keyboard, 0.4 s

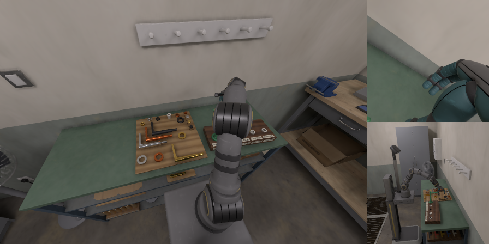R 241 484 610, 1 100 2, 10 -2 99, 49, tips 13 9 104, 18 70 105, 4 70 105. Base. Camera 688, 0 73 68, 100 0 0

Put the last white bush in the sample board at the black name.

> a86 r17 w14 q12
